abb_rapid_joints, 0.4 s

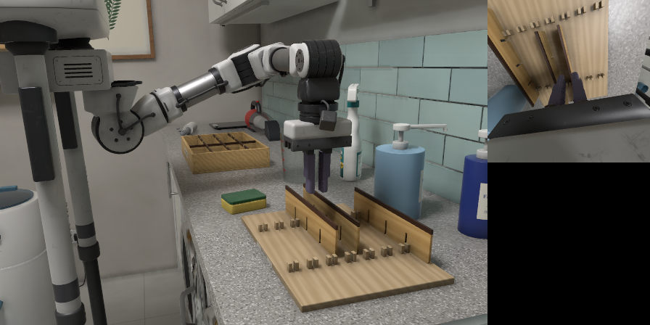R joints -11 111 86 103 69 90 -1, 593 -328 1026, 0 1 -100, -100 2 0, 14. Torso joints 629. Base. Camera 290 -968 1248, 24 94 -24, 97 -26 -3
MoveAbsJ [-11.4,111.1,85.7,103.1,68.5,89.7,-1.2], vmax, fine, tool0;
g_MoveTo 14.0;
Set_torso [629.1];
Set_base [0.0,0.0,0.0];

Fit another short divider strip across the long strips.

MoveAbsJ [-9.9,111.0,86.2,102.1,68.9,89.4,-1.7], vmax, fine, tool0;
Set_base [-0.2,-0.1,0.0];
